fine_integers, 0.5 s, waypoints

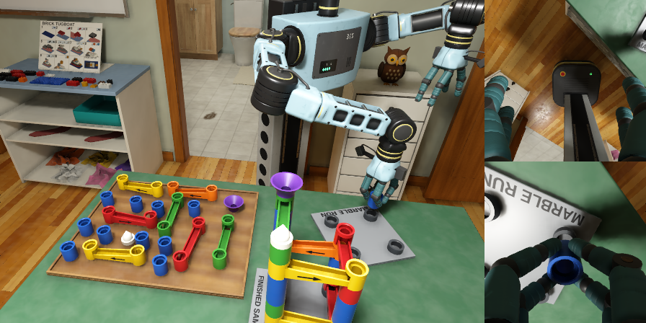R 478 -160 81, 0 0 -100, -6 100 0, 6, tips 19 -11 130, 19 11 130, -19 11 130, -19 -11 130. L 423 102 305, 0 0 -100, 0 -100 0, 112, tips 19 66 131, 19 -66 131, -19 -66 131, -19 66 131. Base. Camera 867 -847 661, -70 45 -55, 54 84 1
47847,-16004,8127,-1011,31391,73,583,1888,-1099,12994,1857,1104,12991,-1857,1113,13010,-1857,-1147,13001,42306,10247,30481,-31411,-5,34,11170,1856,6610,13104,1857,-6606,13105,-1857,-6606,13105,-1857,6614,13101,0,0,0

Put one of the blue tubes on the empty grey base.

47740,-16172,5327,-893,31433,59,0,1843,-245,12651,2057,-396,12291,-1657,-490,12207,-1657,553,12201,42303,10196,30485,-31415,1,24,11170,1856,6610,13104,1857,-6606,13105,-1857,-6606,13105,-1857,6614,13102,4,2,2
